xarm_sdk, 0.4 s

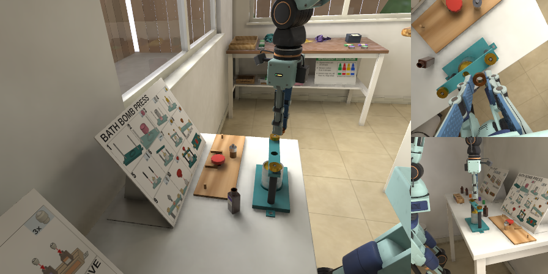R 345 -218 198, 0 -1 -100, -36 -93 1, 25. Base. Camera 387 431 533, 22 -83 -50, -97 -23 -5
arm.set_servo_cartesian([344.8, -217.9, 198.0, 179.6, 0.1, -21.2])
arm.set_gripper_position(155)
base.move(0.0, 0.0, 0.0)

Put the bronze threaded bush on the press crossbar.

arm.set_servo_cartesian([353.4, -184.4, 181.3, 179.9, 0.3, -0.4])
arm.set_gripper_position(3)
base.move(-0.1, -0.1, 0.0)
